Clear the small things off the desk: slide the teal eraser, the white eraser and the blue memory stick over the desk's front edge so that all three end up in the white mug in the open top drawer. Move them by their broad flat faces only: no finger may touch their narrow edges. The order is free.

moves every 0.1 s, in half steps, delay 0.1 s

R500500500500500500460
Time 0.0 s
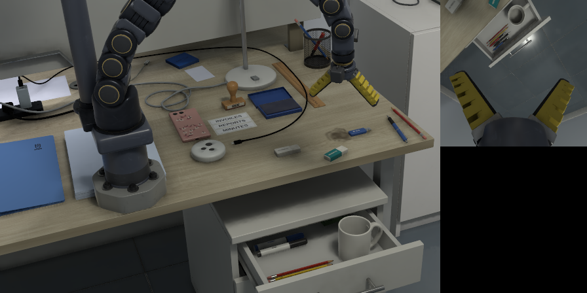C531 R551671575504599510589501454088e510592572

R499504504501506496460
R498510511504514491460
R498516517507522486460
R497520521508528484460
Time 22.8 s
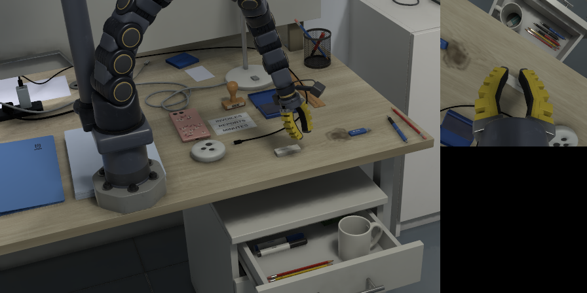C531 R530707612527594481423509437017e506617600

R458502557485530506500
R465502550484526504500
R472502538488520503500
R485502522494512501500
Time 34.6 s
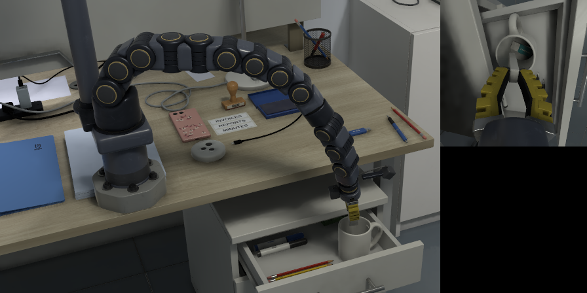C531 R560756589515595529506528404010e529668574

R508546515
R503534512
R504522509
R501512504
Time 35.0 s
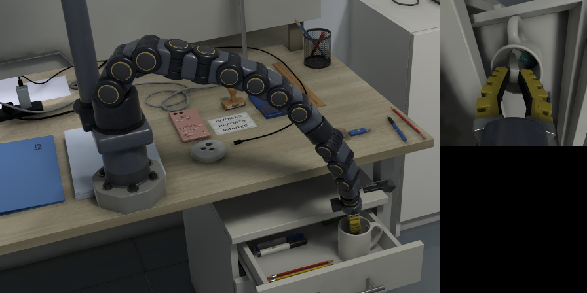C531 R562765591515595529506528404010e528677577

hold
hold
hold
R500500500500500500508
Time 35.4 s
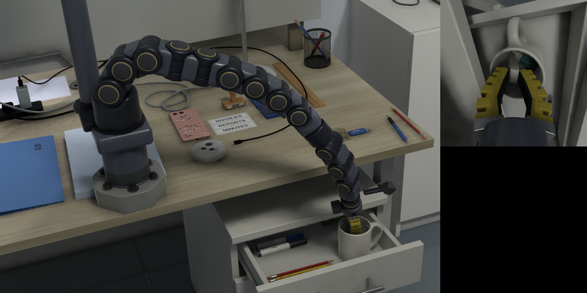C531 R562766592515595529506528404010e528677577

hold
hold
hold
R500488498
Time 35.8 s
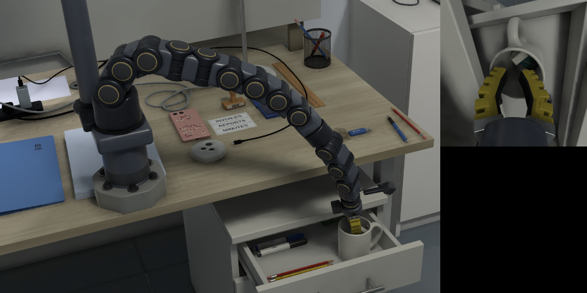C531 R562766592515595529506528404017e528677577

R496468491
R492440483
R491414478
R495398481
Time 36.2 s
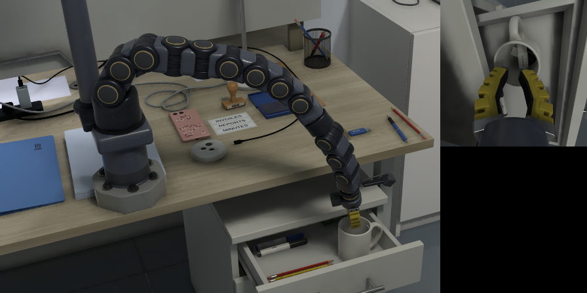C531 R560754589515595529506528404017e529664574

R504392491
R513394501496500493500
R516406508488504482500
R517420512482508476500
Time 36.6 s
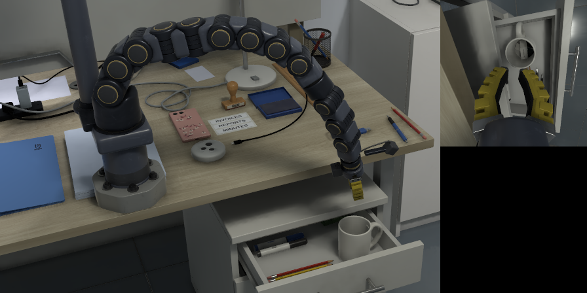C531 R562732588522594525506524403017e528642576

R517432512480510470500
R514448509483508471500
R508462508485508479500
R508470508488508484500
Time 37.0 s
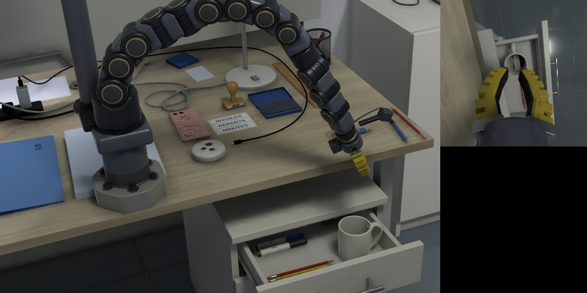C531 R565720590541591511503510401017e523631582

R506472509488508486500
R507468519488512482500e476486522
R507462539484518477500e470490540
R504466559485524479500e474494570
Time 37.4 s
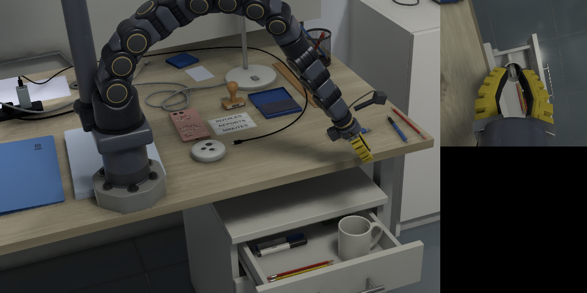C531 R567713595553585498495501400017e518628588

R505472571489530480500e482498597
R502482576494534485500
R499490574498538490500
R498496568503538497500
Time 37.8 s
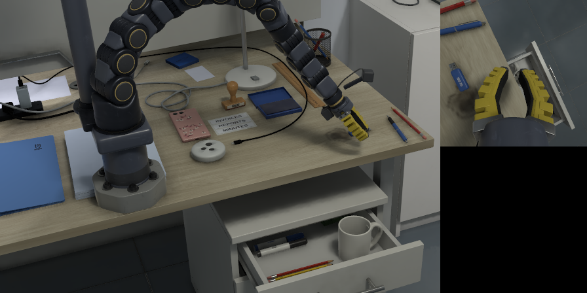C531 R567709610559578479471497404017e515628610

R494500563506538501500
R496502559509538502500
R495502555509538504500
R498500550508538506500
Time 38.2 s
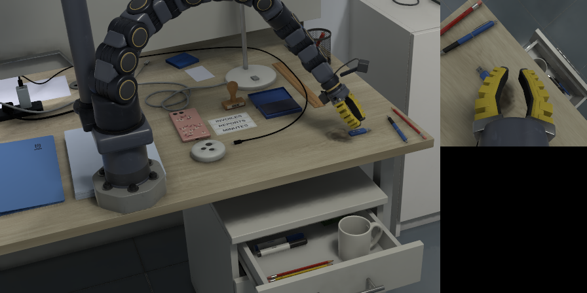C531 R566709623551580468445501416017e513630628

R497504548508538506500
R494504545508540506500
R494504543508540506500
R496502542505538505500
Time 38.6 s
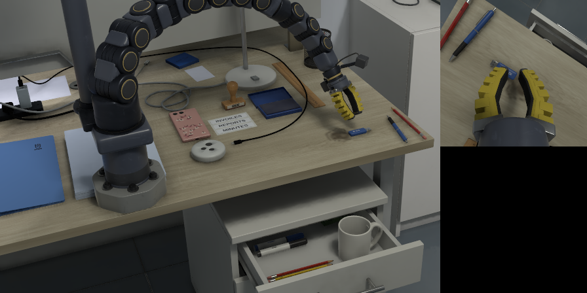C531 R566709632536584459424502436017e512636639

R496504544503538505500
R497502538503534503500e511546528
R497504530503528503500e512544516
R498502517500518502500e508536508
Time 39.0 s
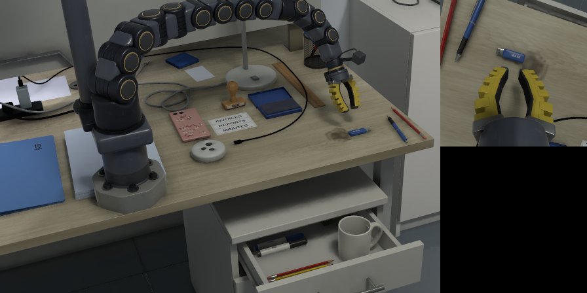C531 R565710641522586453409500458017e514646646

R498502509500508502500
hold
hold
R503500495
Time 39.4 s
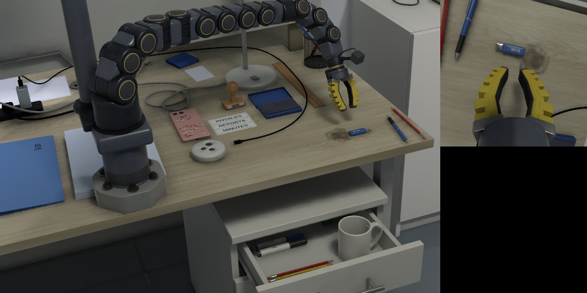C531 R565710642521586453409500459017e514648647

R510508481
R519516467
R523524458
R522528462
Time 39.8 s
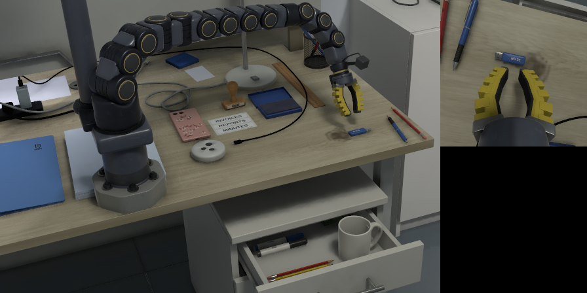C531 R568713635521586453409500459017e516651643

R516530473e517520477
R509532486e513520485
R503528495e506518490
R500520498e503514495
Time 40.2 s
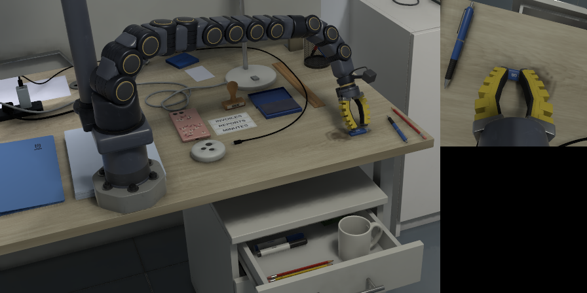C531 R570719632521586453409500459017e519655639

R500510498e501508498
Re500506498
hold
hold
R496508493500494500500
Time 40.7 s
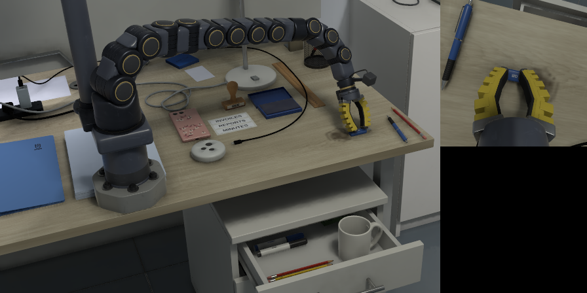C531 R570720632521586453409500459017e519656639

R493510487500488500500
R485510481502482501500
R479510474503478503500
R474510467503472505500
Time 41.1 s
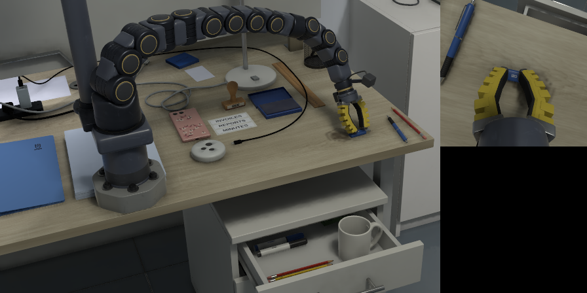C531 R569720629527587458415501448017e519647637

R471510464504466507500
R468510460504464509500
R468512460504464507500
R468512462504462507500
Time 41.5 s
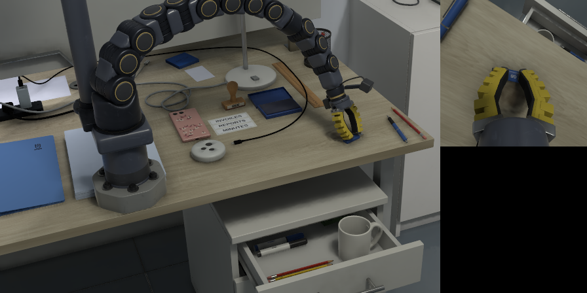C531 R563720622534589469431501428016e518637628

R468512462504462509500
R468512462502464510500
R468512462502464508500
R468512462502462508500
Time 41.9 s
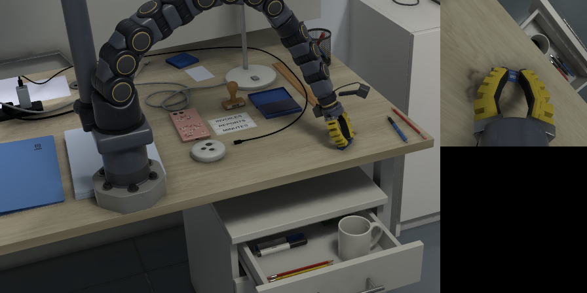C531 R558720616537591481453501412016e518631618

R468512462500464510500
R471512464500464510500
R471512464500462510500
R469512464500462508500
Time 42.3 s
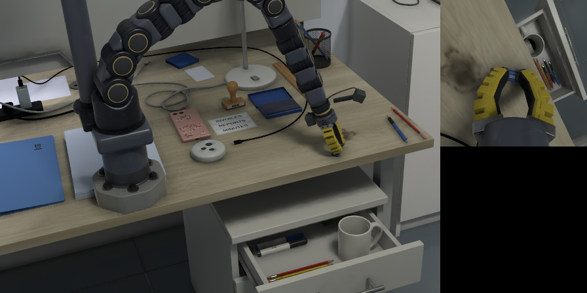C531 R553720609535593492478500402016e518628608

R469512466500464508500
R469512464500464510500
R469512464498466511500
R470512468498478509500e498504476
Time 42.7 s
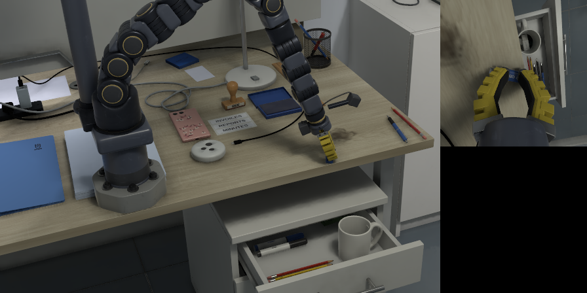C531 R547720602531595502504500400016e516626604

R475512473498490509500e501504479
R484512483e503506487
Re501508496
hold
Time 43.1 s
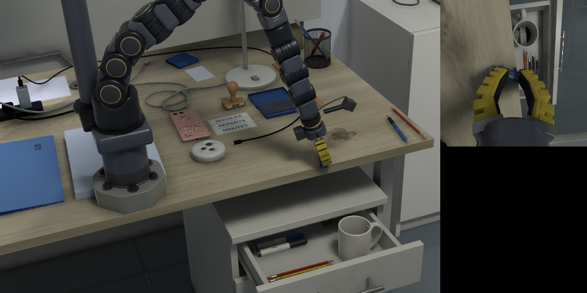C531 R544720599528596503508500400015e515625601

hold
R501510494
R504508489500500500500
R504494491506500501500
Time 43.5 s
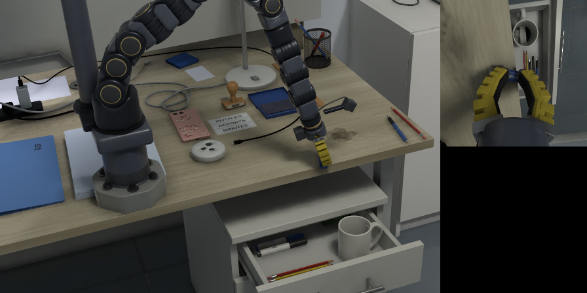C531 R544720598528596503508501400015e516625600

R502480493515500501500e506480449
R502472493527500502500e506474429
R500472490535500502500
R498476482538500503500
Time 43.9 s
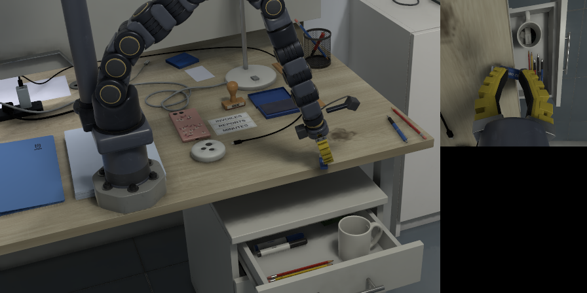C531 R545715596527594520508519402017e517621587

R498482476538500503500
R497488470540500503500
R499490469540500503500
R499492469540500505500
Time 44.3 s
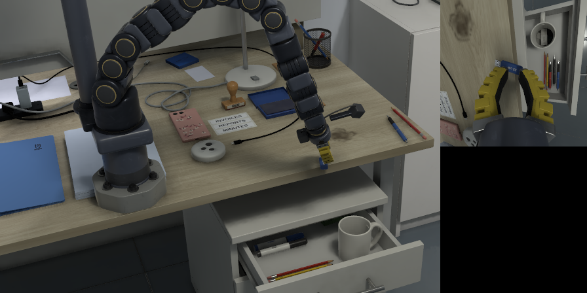C531 R544712591525585546507546411017e517623569

R497496470540498505500
R495498470540498505500
R495500470540498505500
R491506471538500505500
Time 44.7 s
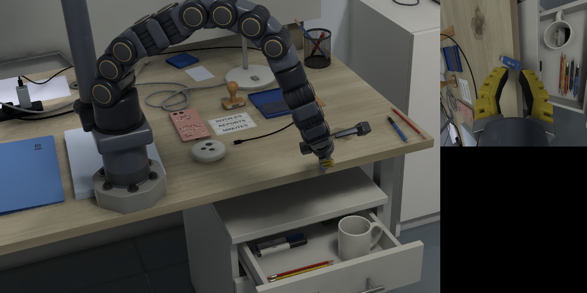C531 R544712584522569569506570429017e516631551

R492508473538500505500
R489516478538498505500
R488520482540498505500
R487524487540498505500
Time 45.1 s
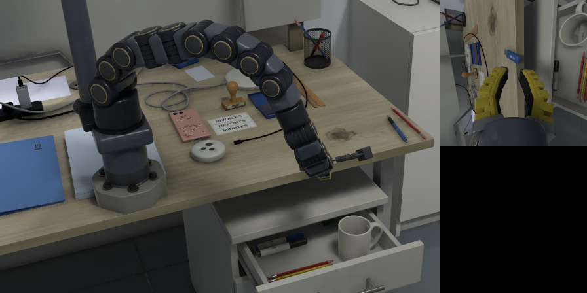C531 R541714580519547586503587451017e514645537

R487526491538498505500
R489528496538498505500
R492530500538498505500
R494530501534498504500
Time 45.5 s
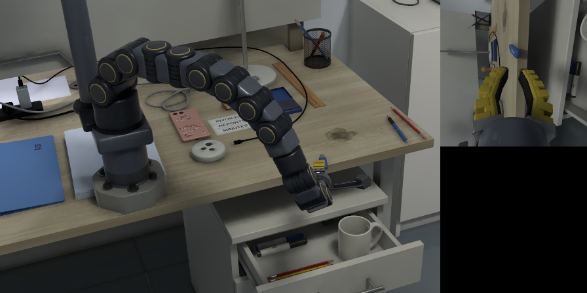C531 R539720578516521596500598478017e512665530

R497526503528498504500
R500516502517498502500
hold
hold
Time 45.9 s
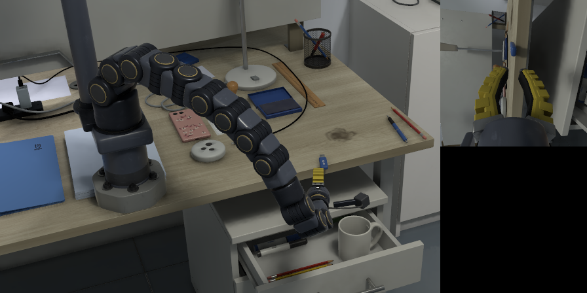C531 R539724579514509599499600492017e510676530

hold
R503500512500500500515
R506502525
R510502535
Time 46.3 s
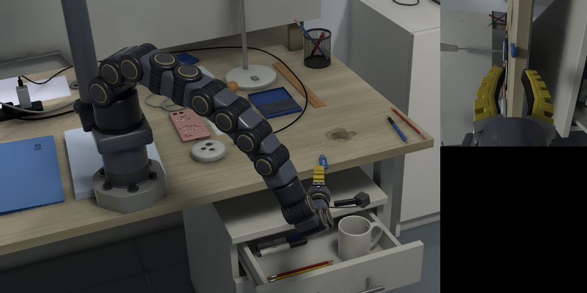C531 R539724581514509599498600492033e511676531

R512502540
R512502542
R511502538
R509502531
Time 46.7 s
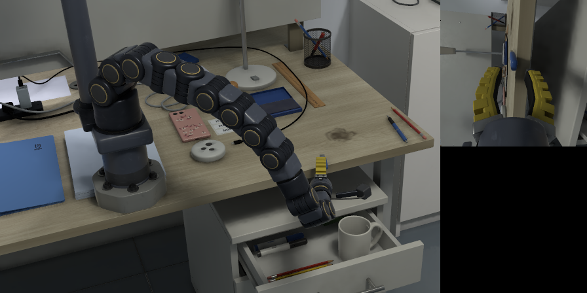C531 R542725590514509599498600492034e514677537

R507500521
R504500509
hold
R500500500
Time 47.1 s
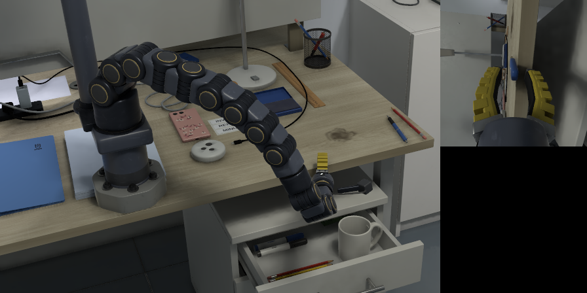C531 R543725593514509599498600491034e515677539

hold
R500500500500500500472
hold
hold
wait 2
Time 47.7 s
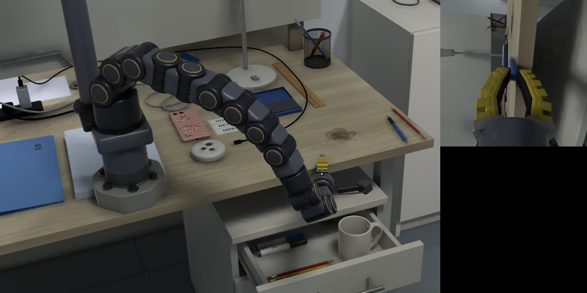C531 R543725592514509599498600491007e515677539

hold
R500500498
R502498481e491502481
R505494460498500500500
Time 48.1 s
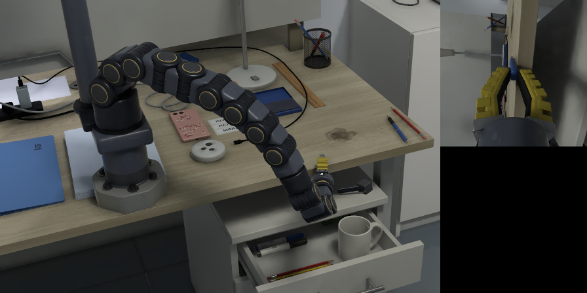C531 R543725592514509599498600491007e515677538

R510494446488502501500
R513498443476504502500
R516504455467504502500
R518510471464504503500
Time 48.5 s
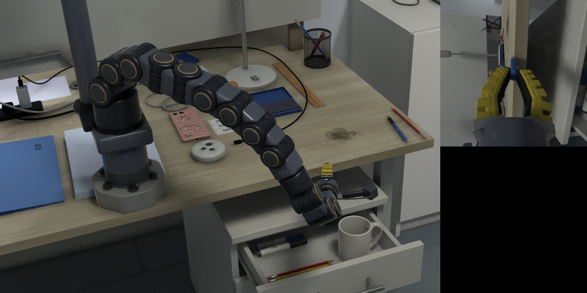C531 R545724581516521597497598480007e514670533

R517520486462506503500
R519524495464506503500
R519526504464506503500
R518528506462506503500
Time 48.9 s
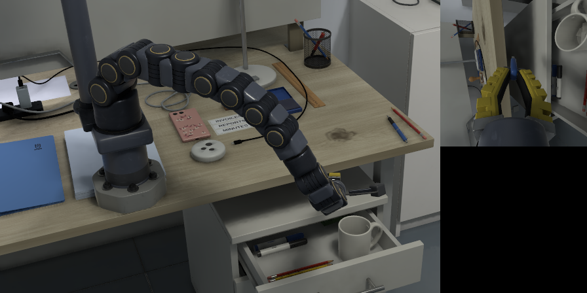C531 R549728578519546587494589454007e517661537

R518528508461506501500
R517526510463506501500
R516526515464506503500
R514526515464508503500
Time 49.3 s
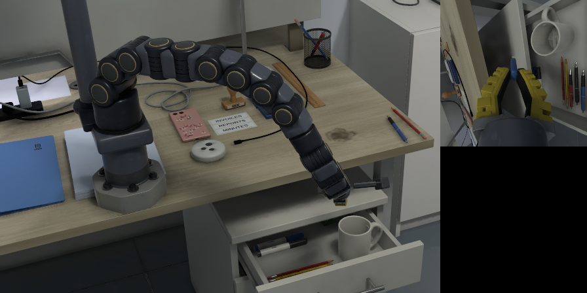C531 R553734580521568570491573432007e521655548

R514526515463508501500
R510528516463506501500
R510528518463506501500
R508530517465508500500
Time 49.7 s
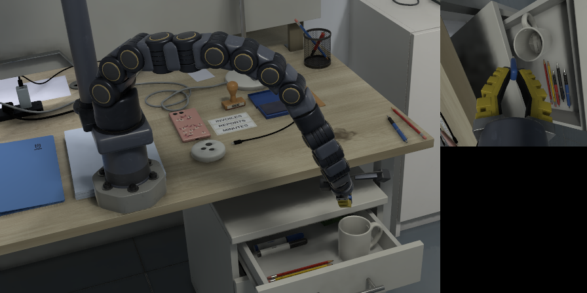C531 R555740583523585548486551415007e525653561

R505530513469506499500
R502526510475506500500
R501516506
R501506504496500499500
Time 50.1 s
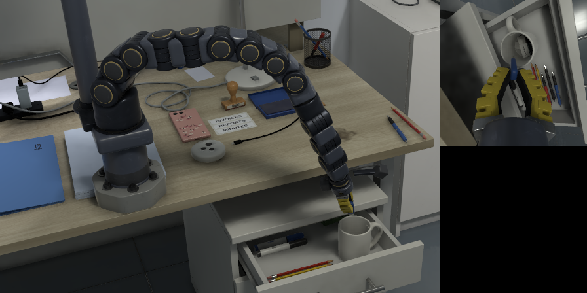C531 R556746586525592528482533407007e526654571

hold
hold
R506524507
R512548516
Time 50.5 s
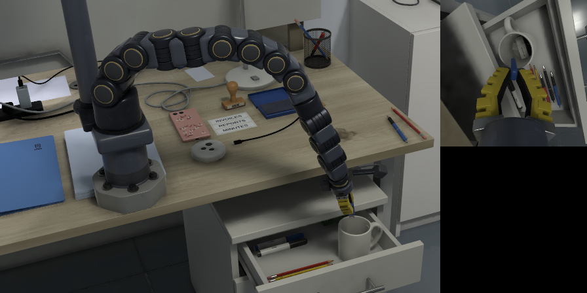C531 R557748587526593528483533407007e526656572

R517562521
R519564520
R518556516
R512546514
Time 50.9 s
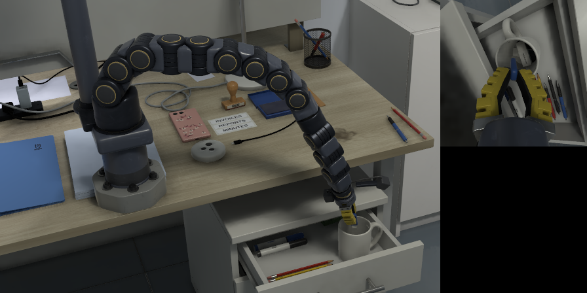C531 R560760590525593528483532407007e527670575

R511532510500500500500
R504526507
hold
R502504500
